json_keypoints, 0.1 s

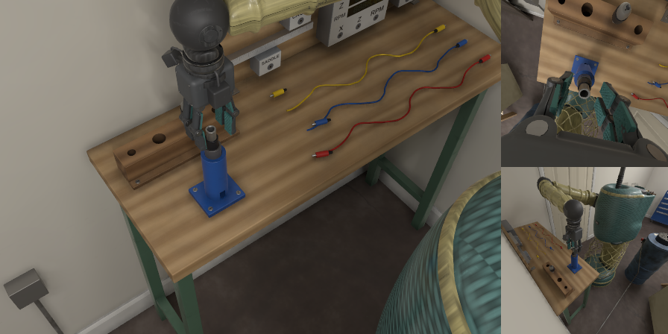R 549 262 208, 0 -1 -100, 30 -96 1, 50. Camera -87 403 920, 58 -20 -79, -32 -95 0
{"arm": {"points": [548.8, 263.3, 327.6, 538.9, 295.8, 207.3, 559.6, 228.8, 207.9]}}

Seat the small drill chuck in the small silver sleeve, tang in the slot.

{"arm": {"points": [548.8, 263.1, 328.4, 539.1, 295.7, 208.1, 559.8, 228.7, 208.7]}}
